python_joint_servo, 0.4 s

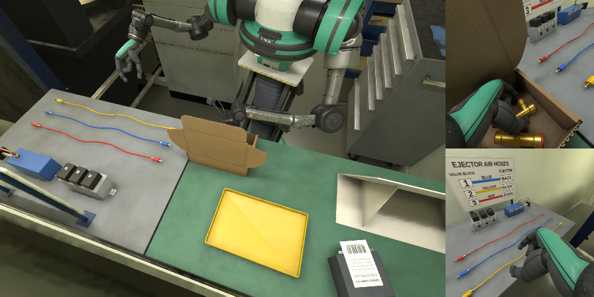R joints -17 41 40 127 53 -74 52, 419 -422 198, 37 44 -82, 77 -64 0, 25, tips 15 19 125, 15 74 126, 6 43 74, -10 41 66, -21 39 59. L joints 30 21 -54 106 14 -69 65, 454 -47 21, -2 -35 -94, -100 3 1, 23, tips 15 -20 124, 14 -72 125, 7 -45 63, -10 -43 56, -22 -42 50. Torso joints 343. Base. Camera 817 303 783, -44 -33 -84, -55 83 -3
right.servo_j([-0.290, 0.723, 0.699, 2.213, 0.919, -1.299, 0.911])
right.gripper.move(0.025)
right.move_thumb(0.015, 0.019, 0.125)
right.move_index(0.015, 0.074, 0.126)
right.move_middle(0.006, 0.043, 0.074)
right.move_ring(-0.010, 0.041, 0.066)
right.move_little(-0.021, 0.039, 0.059)
left.servo_j([0.520, 0.366, -0.942, 1.843, 0.241, -1.199, 1.132])
left.gripper.move(0.023)
left.move_thumb(0.015, -0.020, 0.124)
left.move_index(0.014, -0.072, 0.125)
left.move_middle(0.007, -0.045, 0.063)
left.move_ring(-0.010, -0.043, 0.056)
left.move_little(-0.022, -0.042, 0.050)
torso.move(0.343)
base.move(0.000, 0.000, 0.000)

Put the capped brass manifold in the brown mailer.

right.gripper.move(0.024)
right.move_middle(0.006, 0.044, 0.074)
right.move_ring(-0.010, 0.041, 0.065)
right.move_little(-0.022, 0.040, 0.059)
left.servo_j([0.626, 0.350, -0.887, 1.988, 0.335, -1.428, 1.130])
left.gripper.move(0.031)
left.move_thumb(0.015, -0.014, 0.124)
left.move_index(0.015, -0.078, 0.125)
left.move_middle(0.007, -0.044, 0.067)
left.move_ring(-0.010, -0.041, 0.059)
left.move_little(-0.022, -0.041, 0.052)
